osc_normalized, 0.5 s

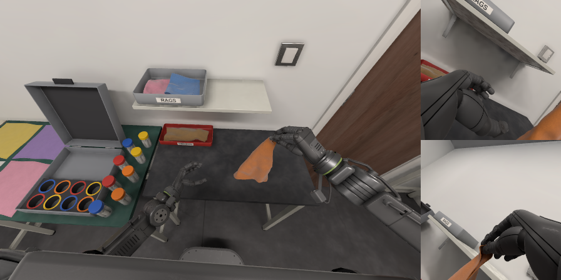R 417 -162 371, 60 62 -50, 35 35 87, 0, tips 11 37 105, 19 42 105, 1 41 107, -10 38 102, -23 40 92. L 402 54 171, 36 -92 -17, -93 -33 -17, 49, tips 13 -8 105, 18 -70 105, 3 -70 105, -11 -71 102, -23 -73 92. Base. Camera 127 3 710, 63 4 -78, 6 -100 0

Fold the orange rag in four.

[0.000, 0.000, 0.000, 0.000, 0.000, 0.000, 1.00, 0.000, 0.000, 0.000, 0.000, 0.000, 0.000, 0.000, 0.000, 0.000, 0.000, 0.000, 0.000, 0.000, 0.000, 0.000, 0.000, 0.000, 0.000, 0.000, 0.000, 0.000, -0.22, 0.000, 0.000, 0.000, 0.000, 0.000, 0.000, 0.000, 0.000, 0.000, 0.000, 0.000, 0.000, 0.000, 0.000, 0.000, 0.000, 0.000, 0.000]
